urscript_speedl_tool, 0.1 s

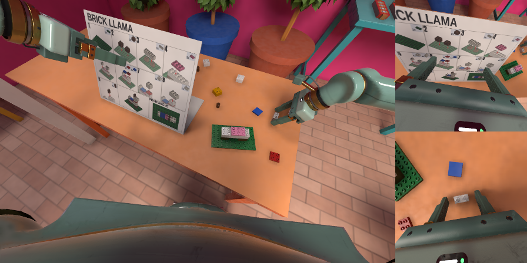R 315 432 302, -37 91 20, 47 0 88, 62. L -236 201 338, 41 71 57, 81 0 -58, 110. Base. Camera 452, 0 88 47, 100 0 0

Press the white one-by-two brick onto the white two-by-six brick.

speedl(in_tool([0.000, 0.003, 0.007, 0.00, 0.00, 0.00]), a=5) # right
rq_move(111) # right
speedl(in_tool([0.000, 0.000, 0.000, 0.00, 0.00, 0.00]), a=5) # left
rq_move(0) # left
set_base([0.000, 0.000, 0.00])
